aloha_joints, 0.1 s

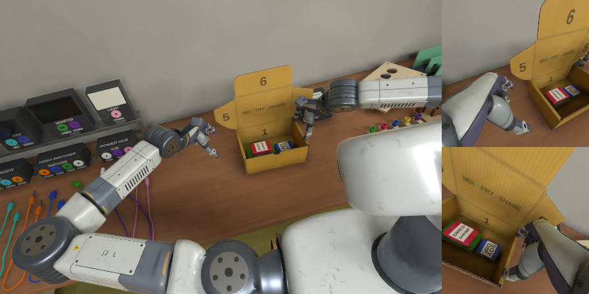R joints 100 29 -102 104 64 -59 80, 578 -7 107, -4 20 -98, 99 15 -1, 52, tips 15 1 124, 15 93 126, 6 44 74, -10 40 66, -21 40 59. L joints 99 83 -101 118 84 -37 51, 526 284 130, 8 -54 -84, -100 -6 -6, 57, tips 15 2 125, 15 -96 126, 6 -43 74, -10 -40 66, -21 -39 60. Torso joints 588. Base. Camera -57 184 736, 68 9 -73, -1 -99 -14
[1.725, 1.446, -1.768, 2.054, 1.473, -0.639, 0.897, 0.59, 0.015, 0.002, 0.125, 0.015, -0.096, 0.126, 0.006, -0.043, 0.074, -0.010, -0.040, 0.066, -0.021, -0.039, 0.060, 1.752, 0.512, -1.777, 1.807, 1.123, -1.022, 1.395, 0.55, 0.015, 0.001, 0.124, 0.015, 0.093, 0.126, 0.006, 0.044, 0.074, -0.010, 0.040, 0.066, -0.021, 0.040, 0.059, 0.588, 0.000, 0.000, 0.000]

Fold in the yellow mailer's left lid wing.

[1.716, 1.461, -1.766, 2.042, 1.520, -0.618, 0.842, 0.60, 0.015, 0.003, 0.124, 0.015, -0.096, 0.126, 0.006, -0.043, 0.074, -0.010, -0.040, 0.066, -0.021, -0.039, 0.059, 1.748, 0.509, -1.777, 1.806, 1.117, -1.022, 1.400, 0.55, 0.015, 0.001, 0.124, 0.015, 0.092, 0.125, 0.006, 0.044, 0.073, -0.010, 0.040, 0.066, -0.021, 0.040, 0.060, 0.588, 0.000, 0.000, 0.000]
